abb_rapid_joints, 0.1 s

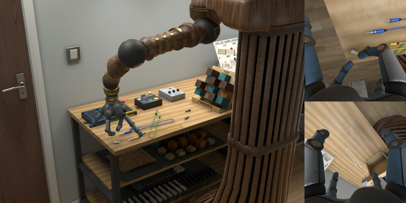R joints 100 83 -89 133 86 -96 -57, 411 -496 283, 0 0 -100, 0 100 0, 195, tips 0 -110 179, 109 0 179, 0 109 179, -109 0 179. L joints 105 91 -126 119 74 -60 141, 327 599 58, -3 -3 -100, 55 -84 0, 27, tips 0 24 163, 146 0 158, 0 -23 163, -143 0 161. Torso joints 405. Base. Camera -1158 1356 938, 77 -51 -39, -55 -83 -1
T_ROB_R: MoveAbsJ [100.1,82.5,-88.5,133.5,85.6,-96.2,-57.0], vmax, fine, tool0;
T_ROB_R: g_MoveTo 195.4;
T_ROB_R: Set_thumb [0.0,-109.6,178.9];
T_ROB_R: Set_index [109.4,0.0,179.0];
T_ROB_R: Set_middle [0.0,109.4,179.0];
T_ROB_R: Set_ring [-109.4,0.0,179.0];
T_ROB_L: MoveAbsJ [105.4,90.7,-125.6,119.3,73.7,-60.4,140.8], vmax, fine, tool0;
T_ROB_L: g_MoveTo 26.9;
T_ROB_L: Set_thumb [0.0,23.6,162.8];
T_ROB_L: Set_index [145.8,0.0,157.7];
T_ROB_L: Set_middle [-0.2,-22.9,163.0];
T_ROB_L: Set_ring [-142.7,0.2,160.6];
Set_torso [404.7];
Set_base [0.0,0.0,0.0];

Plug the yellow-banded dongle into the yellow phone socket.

T_ROB_R: MoveAbsJ [100.1,82.5,-88.6,133.5,85.5,-96.2,-57.0], vmax, fine, tool0;
T_ROB_L: MoveAbsJ [106.2,89.8,-126.1,118.8,72.9,-60.2,143.5], vmax, fine, tool0;
T_ROB_L: g_MoveTo 27.2;
T_ROB_L: Set_thumb [0.0,23.5,162.8];
T_ROB_L: Set_index [145.7,0.0,157.8];
T_ROB_L: Set_middle [-0.2,-22.8,163.1];
T_ROB_L: Set_ring [-145.7,0.2,157.6];
Set_base [-0.1,0.1,0.0];
